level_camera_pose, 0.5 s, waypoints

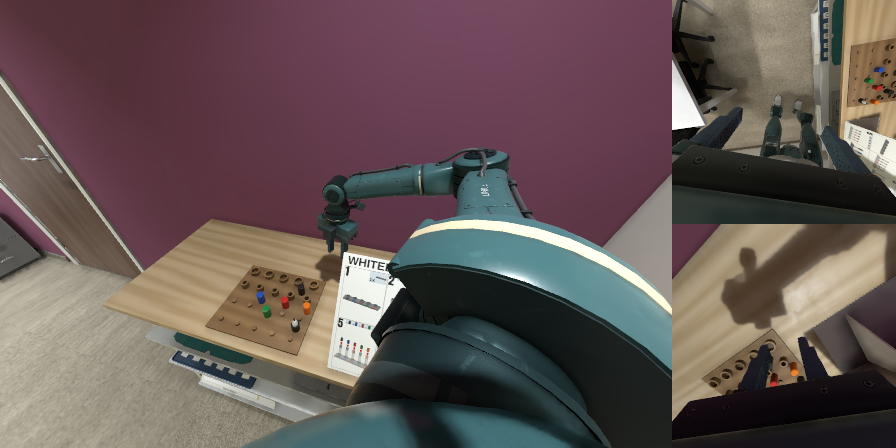R 3 471 505, 0 100 0, 78 0 -63, 39. L -372 188 26, 0 100 0, 61 0 79, 110. Base. Head -52 36. Camera 630, 0 59 81, 100 0 0
R501618376500600500578500437039 L407547257500600500561500579110 B500500500 E500500

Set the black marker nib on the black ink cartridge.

R477629352500600500600500497039
